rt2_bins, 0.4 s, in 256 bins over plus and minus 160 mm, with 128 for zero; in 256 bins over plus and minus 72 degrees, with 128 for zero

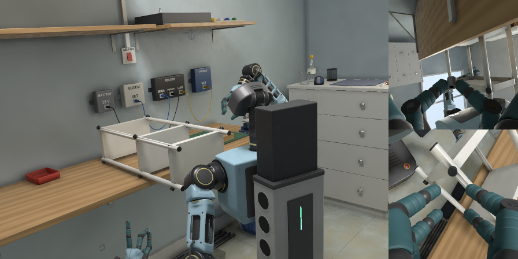R 331 -58 1036, -11 66 -75, 50 69 53, 29, tips 18 -22 131, 19 23 131, -19 22 131, -19 -23 131. L 272 400 639, 65 -59 47, -25 42 87, 112, tips 19 92 115, 19 -92 115, -19 -14 131, -19 10 131. Base. Camera -992 760 1346, 87 -43 -23, -45 -89 -8

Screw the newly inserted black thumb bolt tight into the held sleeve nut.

0 124 143 111 128 128 129 189 128 128 128 128 128 128 128 128 128 128 128 128 131 125 144 133 136 122 0 128 128 128 128 128 128 128 128 128 128 128 128 128 128 128
